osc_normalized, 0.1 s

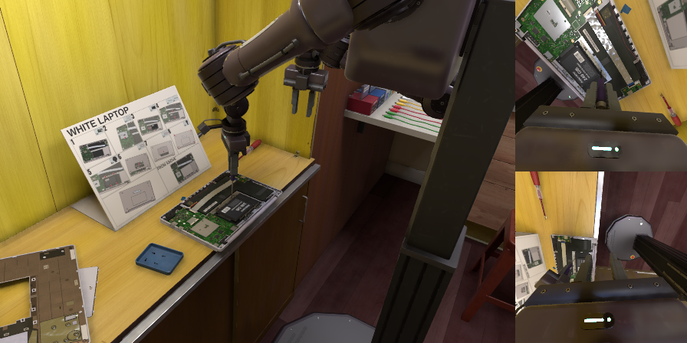R 322 -172 1047, 0 -1 -100, -99 -16 0, 32. L 455 -24 878, 0 0 -100, 75 -66 0, 15. Base. Camera -99 800 1501, 42 -73 -54, -85 -52 5

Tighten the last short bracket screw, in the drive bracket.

[0.000, 0.000, 0.000, 0.000, 0.000, 0.000, 0.42, 0.002, 0.001, -0.003, 0.001, 0.000, 0.300, 1.00, 0.000, 0.000, 0.000]
